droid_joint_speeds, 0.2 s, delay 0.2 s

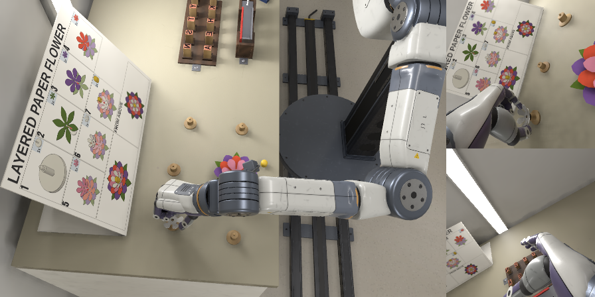R joints 104 33 -82 136 -123 90 -17, 457 0 260, 37 70 -61, 77 -59 -22, 96, tips 15 -12 123, 21 106 124, 4 106 125, -13 107 122, -28 104 102. L joints 6 63 11 88 73 -61 -48, 540 579 44, 24 30 -92, -85 53 -4, 22, tips 15 -20 125, 15 -72 126, 6 -43 73, -10 -40 65, -21 -39 58. Torso joints 630. Camera 446 832 856, 0 -46 -89, -100 -7 4

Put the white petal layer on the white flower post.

[0.00, 0.00, 0.00, 0.00, 0.00, 0.00, 0.00, 0.00, 0.000, 0.000, 0.000, 0.000, 0.000, 0.000, 0.000, 0.000, 0.000, 0.000, 0.000, 0.000, 0.000, 0.000, 0.000, 0.05, 0.09, 0.03, 0.06, 0.04, -0.10, 0.08, 0.79, 0.000, 0.000, 0.000, 0.000, 0.000, 0.000, 0.000, 0.000, 0.000, 0.000, 0.000, 0.000, 0.000, 0.000, 0.000, 0.000]
